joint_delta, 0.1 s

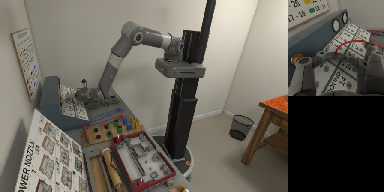R joints -31 73 -17 91 91 -59 113, 775 -15 126, 72 -62 -31, -69 -65 -31, 4, tips 0 -16 158, 30 94 177, 0 11 161, -30 94 176. Torso joints 920. Base. Camera 566 1036 609, -26 -87 -43, -96 26 6

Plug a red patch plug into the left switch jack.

R502507501490501500497496t500507495i500500500m500487493r500500500 B500500500
